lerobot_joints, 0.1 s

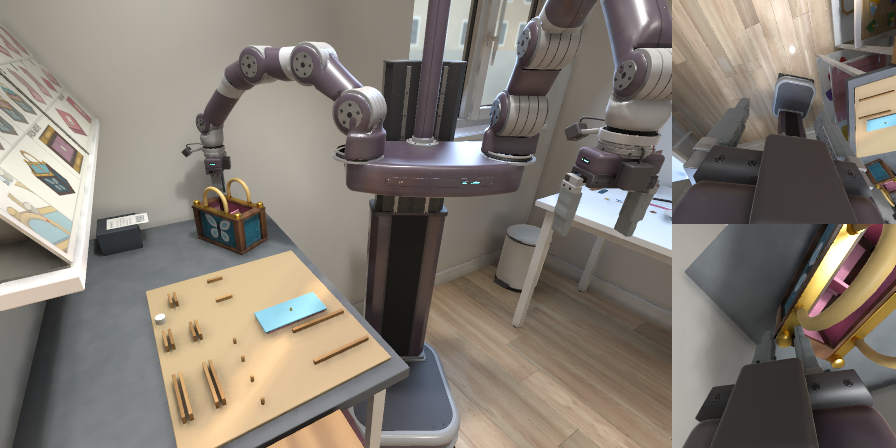R joints 119 52 29 55 0 45 144, -181 -629 138, 1 0 -100, 99 12 1, 29. L joints -4 22 1 113 0 44 4, 425 163 325, 0 0 -100, 0 -100 0, 94. Torso joints 817. Base. Camera 923 -259 578, -89 2 -45, 1 100 1
{"right_j1.pos": 118.9, "right_j2.pos": 51.7, "right_j3.pos": 28.7, "right_j4.pos": 55.0, "right_j5.pos": 0.3, "right_j6.pos": 44.9, "right_j7.pos": 144.2, "right_grip.pos": 31, "left_j1.pos": -3.8, "left_j2.pos": 22.1, "left_j3.pos": 1.0, "left_j4.pos": 113.0, "left_j5.pos": 0.0, "left_j6.pos": 43.9, "left_j7.pos": 3.7, "left_grip.pos": 100, "t1.pos": 817.0, "forward.pos": 0.0, "left.pos": 0.0, "turn_left.pos": 0.0}

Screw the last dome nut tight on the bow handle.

{"right_j1.pos": 118.8, "right_j2.pos": 51.4, "right_j3.pos": 28.7, "right_j4.pos": 55.4, "right_j5.pos": 0.1, "right_j6.pos": 44.6, "right_j7.pos": 115.4, "right_grip.pos": 38, "left_j1.pos": -3.7, "left_j2.pos": 22.1, "left_j3.pos": 1.0, "left_j4.pos": 113.0, "left_j5.pos": 0.1, "left_j6.pos": 43.9, "left_j7.pos": 3.7, "left_grip.pos": 100, "t1.pos": 817.0, "forward.pos": 0.0, "left.pos": 0.1, "turn_left.pos": 0.0}
